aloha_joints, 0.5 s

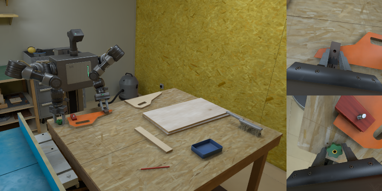R joints 116 42 -125 126 -65 6 -138, 433 -298 19, 0 0 -100, 79 61 0, 54. L joints 117 -8 -124 131 -67 -36 37, 473 37 42, 64 -13 -76, -20 -98 0, 30. Torso joints 653. Base. Camera 1880 -760 808, -71 59 -38, 63 78 4
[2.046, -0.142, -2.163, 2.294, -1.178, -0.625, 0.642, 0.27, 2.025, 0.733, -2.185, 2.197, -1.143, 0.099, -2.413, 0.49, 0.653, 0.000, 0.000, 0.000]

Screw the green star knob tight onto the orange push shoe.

[2.033, -0.138, -2.169, 2.285, -1.172, -0.630, 0.628, 0.00, 2.025, 0.731, -2.183, 2.194, -1.143, 0.100, -2.413, 0.12, 0.653, 0.000, 0.000, 0.000]
